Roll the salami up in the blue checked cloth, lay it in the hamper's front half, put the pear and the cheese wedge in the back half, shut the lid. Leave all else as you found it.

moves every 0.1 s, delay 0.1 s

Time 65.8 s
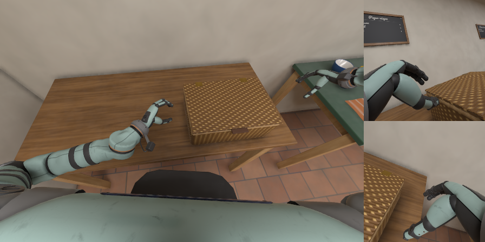C559 R627606350464593505513500599078t513494604i518585605m503585605e635548254 L490610322571557542497561421040t513487605i518435605m503435605e389599261

done
